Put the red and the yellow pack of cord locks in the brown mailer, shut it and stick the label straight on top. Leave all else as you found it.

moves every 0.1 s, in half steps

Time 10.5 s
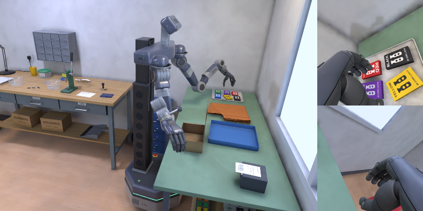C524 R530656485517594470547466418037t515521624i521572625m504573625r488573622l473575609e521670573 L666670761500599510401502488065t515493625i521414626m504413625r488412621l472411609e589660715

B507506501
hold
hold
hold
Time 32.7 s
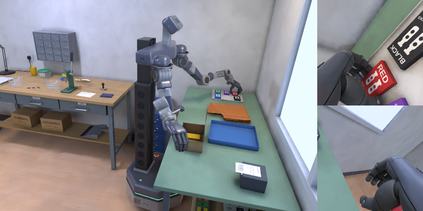C524 R533657486517594470547466419031t515524624i521570625m504570626r488570622l473572609e523670574 L689695778508596528402502521051t515486624i521420625m504420626r488424621l473423609e598649727

L499498498m500505499
Lt501484498i499512499m500508499r500503500l500503500
hold
hold
Lt500483497
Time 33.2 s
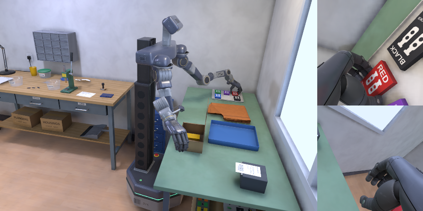C524 R533657486517594470547466419031t515524624i521570625m504570626r488570622l473572609e523670574 L689695777508596528402502521049t516486624i521422626m504421626r487426622l473425609e598649727

L497494499
L496472500t500484498
L496446500t500485498i500510498m500506498
L488428496498500497500
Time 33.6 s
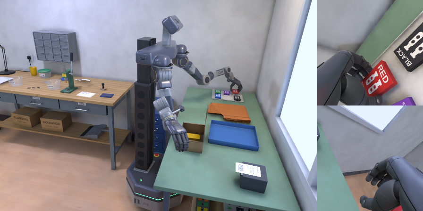C524 R533656486517594470547466419031t515524624i521570625m504570626r488570622l473572609e523670574 L688687777508596528402502521049t515486624i521422625m504422625r488426622l473426609e598648727

L475424490493502493500t500485498i500509499m500505499
L455424482487504487500t500484498
L441426474484504482500
L441438474484504482500t500483498i500510499m501506499r500502500
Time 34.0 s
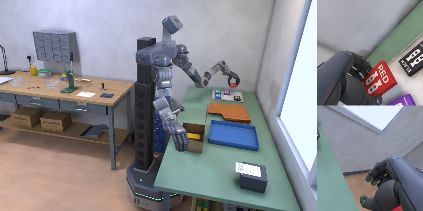C524 R533657486517594470547466419031t515524624i521570625m504570626r488570622l473572609e523670574 L679670773520596518404515522049t515486624i521422626m504421626r487426622l473426609e595653723

L451452479484502486500
L471474488491502494500
Lt500484498m500505499
hold
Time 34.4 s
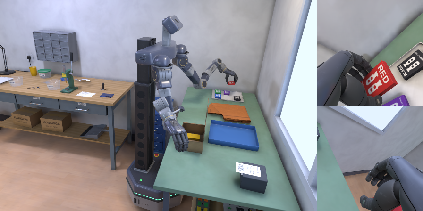C524 R533657486517594470547466419031t515524624i521570625m504570626r488570622l473572609e523670574 L674666770524596513405521523049t515486624i521422626m504422626r487426622l473426609e592656722

Lt500485498i500509499
hold
Lt500486498
Li500508499 B498498501
B494493503
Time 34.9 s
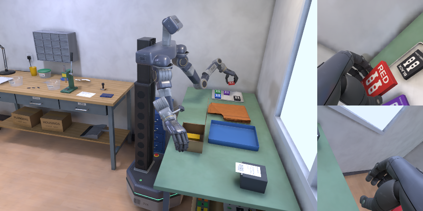C524 R533656486517594470547466419031t515524624i521570625m504570626r488570622l473572609e523670574 L674666770524596513405521522050t515486624i521422626m504422626r487427622l473426609e592656722

L496496500499500498500 B488486507
B481478511
Lt500485498i500509499 B475471515
B470466518
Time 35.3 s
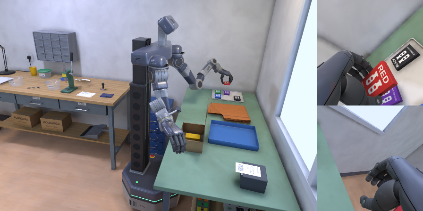C524 R528656481518594471550466420031t515524624i521570625m504570626r488570622l473572609e515670568 L660666770524596513404521519050t515486624i521422626m504422626r487427622l473426609e580656719

B466461520
B462456522
L499498498 B460453524
B458451525
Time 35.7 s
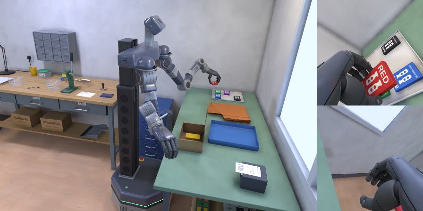C524 R518656470520594472555466424031t515524624i521570625m504570626r488570622l473572609e499670556 L629666767523596515403521513050t515486624i521422626m504422626r487427622l473426609e553656711

B457450525
B458450525
B459451524
B461454523
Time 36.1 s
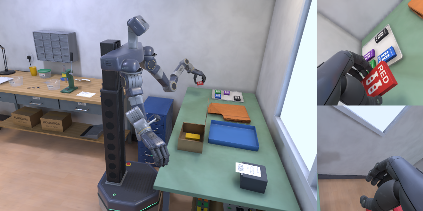C524 R507656456522594474561466428031t515524624i521570625m504570626r488570622l473572609e482670541 L595666761522596517402522505050t515486624i521422626m504422626r487427622l473426609e524656699

B463457522
B467462520
B472468517
B478474513
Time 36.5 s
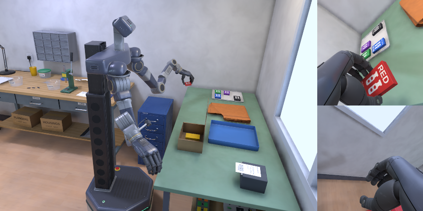C524 R500657445524594475565466432031t515524624i521570625m504570626r488570622l473572609e470670528 L571665755521596518402522500050t515486624i521422626m504422626r487427622l473426609e502656689

B483480510
B489488506
B495495503
hold
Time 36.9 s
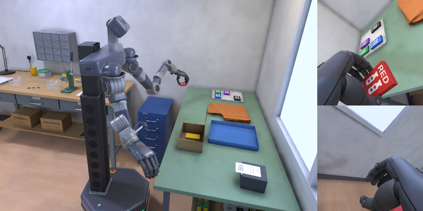C524 R497657440524594476566466433031t515524624i521570625m504570626r488570622l473572609e465670523 L560665752521596519402522497050t515486624i521422626m504422626r487427622l473426609e494656685

hold
hold
hold
hold
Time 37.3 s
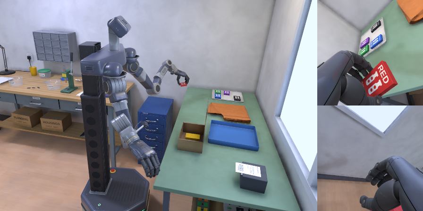C524 R498657441524594476567466434031t515524624i521570625m504570626r488570622l473572609e466670523 L560666752520596518402521497050t515486624i521422626m504422626r487427622l473426609e494656685

hold
hold
hold
R509502518500490500500 L499498472500508500500
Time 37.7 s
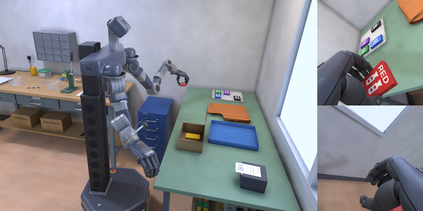C524 R498657441524594476567466434031t515524624i521570625m504570626r488570622l473572609e465670523 L560666752521596518402521498050t515486624i521422626m504422626r487427622l473426609e494656685

R518502536500478500500 L499498439500518500500
R525504543501472502500 L501498416503526501500
R529506548501470502500 L501498402503532501500
R531506552500468500500 L501500397501532502500
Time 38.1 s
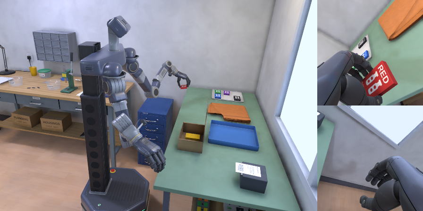C524 R504658452528594482580467450031t515524624i521570625m504570626r488570622l473572609e464671525 L561666732524596515404521518050t515486624i522422626m504422626r487427622l473426609e492661678

R532504553500466500500t500501500i500499500l500499500 L501500397500532500500
R531504552499466503500 L499500396500534500500
R531504552499468503500 L499500396501534502500
R531504552501468502500 L502500396501532502500
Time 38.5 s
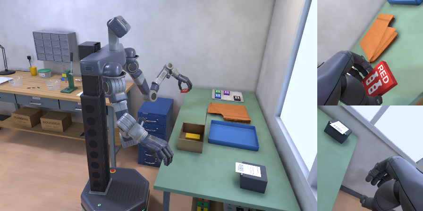C524 R512659464530595489591468472030t515525624i521569625m504570626r488570622l472572609e464672527 L561666709526596511411519542050t515486624i522422626m504422626r487427622l473426609e488666671

R529504553501468502500m500499500r500499500 L502500396500532500500
R531504552501468502500 L501500397500532500500
R531506552500468500500 L501500397501532502500
R531504552500468500500 L501498397501532502500
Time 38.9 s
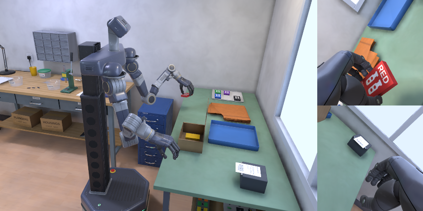C524 R519660476531595496595469496029t515525624i521569625m504569626r488569622l472572609e464672528 L562666685527596505425518563050t515486624i522422626m504422626r487427622l473426609e485669665

R531504552501468502500t500501500m500499500l500499500 L501498397501534502500
R531504552501468502500i500499500 L502500399500532500500
R531504552501468502500 L501500397500532500500
R531504552501468502500 L501500397501532502500
